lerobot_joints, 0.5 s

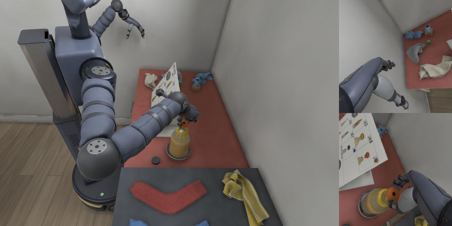R joints 78 103 -81 134 84 -50 11, 383 -354 990, 0 1 -100, 92 38 0, 32, tips 16 21 124, 25 68 126, 5 68 125, -10 43 56, -22 42 51. L joints 3 63 37 121 71 -101 14, 406 455 1081, 0 0 -100, -100 0 0, 96, tips 15 12 123, 21 -106 124, 4 -106 125, -13 -107 122, -28 -104 102. Torso joints 689. Base. Camera 41 -807 1572, 36 63 -69, 90 -42 8
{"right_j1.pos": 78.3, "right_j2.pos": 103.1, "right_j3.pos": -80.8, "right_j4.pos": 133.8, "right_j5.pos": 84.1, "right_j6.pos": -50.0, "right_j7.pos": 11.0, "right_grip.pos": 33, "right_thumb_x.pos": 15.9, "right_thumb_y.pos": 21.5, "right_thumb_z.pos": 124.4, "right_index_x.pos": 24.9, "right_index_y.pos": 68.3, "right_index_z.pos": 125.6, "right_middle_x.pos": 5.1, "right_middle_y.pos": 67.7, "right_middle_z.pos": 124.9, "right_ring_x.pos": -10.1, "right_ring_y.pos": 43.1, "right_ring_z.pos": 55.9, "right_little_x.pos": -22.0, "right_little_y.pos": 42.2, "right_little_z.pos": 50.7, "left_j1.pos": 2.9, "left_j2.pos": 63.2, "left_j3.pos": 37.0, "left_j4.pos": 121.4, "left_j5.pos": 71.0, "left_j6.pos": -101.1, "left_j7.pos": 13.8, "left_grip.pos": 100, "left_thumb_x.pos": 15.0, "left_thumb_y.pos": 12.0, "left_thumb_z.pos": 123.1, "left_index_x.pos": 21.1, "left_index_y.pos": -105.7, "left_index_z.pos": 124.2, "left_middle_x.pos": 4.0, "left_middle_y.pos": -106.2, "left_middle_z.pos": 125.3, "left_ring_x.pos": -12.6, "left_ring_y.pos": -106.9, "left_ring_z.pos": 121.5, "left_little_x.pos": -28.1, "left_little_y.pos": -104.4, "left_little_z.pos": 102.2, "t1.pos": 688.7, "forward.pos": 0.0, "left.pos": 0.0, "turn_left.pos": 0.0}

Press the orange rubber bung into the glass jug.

{"right_j1.pos": 77.5, "right_j2.pos": 103.1, "right_j3.pos": -81.8, "right_j4.pos": 133.9, "right_j5.pos": 82.6, "right_j6.pos": -48.5, "right_j7.pos": 11.4, "right_grip.pos": 17, "right_thumb_x.pos": 18.6, "right_thumb_y.pos": 54.2, "right_thumb_z.pos": 113.5, "right_index_x.pos": 21.0, "right_index_y.pos": 50.3, "right_index_z.pos": 119.6, "right_middle_x.pos": 5.3, "right_middle_y.pos": 52.7, "right_middle_z.pos": 119.0, "right_ring_x.pos": -10.2, "right_ring_y.pos": 43.3, "right_ring_z.pos": 55.8, "right_little_x.pos": -21.6, "right_little_y.pos": 42.3, "right_little_z.pos": 50.8, "left_j1.pos": 2.9, "left_j2.pos": 63.2, "left_j3.pos": 37.1, "left_j4.pos": 121.4, "left_j5.pos": 71.0, "left_j6.pos": -101.2, "left_j7.pos": 13.8, "left_grip.pos": 100, "left_thumb_x.pos": 15.0, "left_thumb_y.pos": 12.0, "left_thumb_z.pos": 123.1, "left_index_x.pos": 21.1, "left_index_y.pos": -105.7, "left_index_z.pos": 124.2, "left_middle_x.pos": 4.0, "left_middle_y.pos": -106.2, "left_middle_z.pos": 125.3, "left_ring_x.pos": -12.6, "left_ring_y.pos": -106.9, "left_ring_z.pos": 121.5, "left_little_x.pos": -28.1, "left_little_y.pos": -104.4, "left_little_z.pos": 102.2, "t1.pos": 688.7, "forward.pos": 0.0, "left.pos": 0.0, "turn_left.pos": 0.0}
